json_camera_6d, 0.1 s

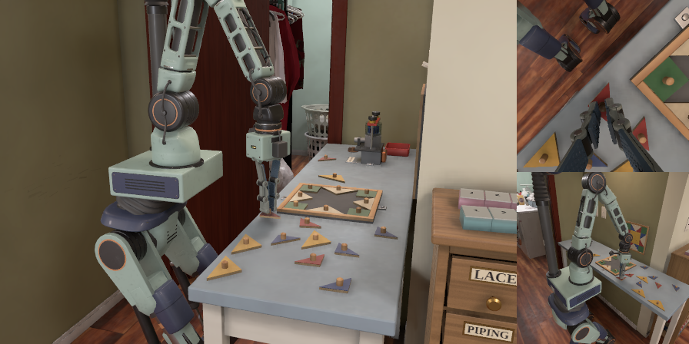R 25 79 1268, 0 96 26, 75 -18 64, 11. Base. Camera 461, 0 -96 -27
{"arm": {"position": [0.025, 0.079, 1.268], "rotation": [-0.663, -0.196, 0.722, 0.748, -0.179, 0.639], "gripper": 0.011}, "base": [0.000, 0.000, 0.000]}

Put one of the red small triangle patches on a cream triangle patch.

{"arm": {"position": [0.035, 0.059, 1.270], "rotation": [-0.710, -0.183, 0.680, 0.704, -0.191, 0.684], "gripper": 0.000}, "base": [0.000, 0.000, 0.000]}
